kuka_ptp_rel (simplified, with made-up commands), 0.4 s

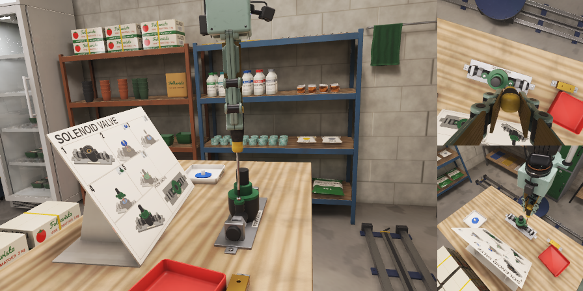R joints -24 27 107 0 46 -164, 671 292 262, 0 0 -100, -15 99 0, 31. Torso joints 162. Camera 520 949 362, 27 -93 -23, -96 -27 -6

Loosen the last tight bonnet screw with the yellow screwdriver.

PTP_REL {A1 0.08, A2 -0.17, A3 0.10, A4 -0.07, A5 0.07, A6 33.35}
GRIP(22.4)
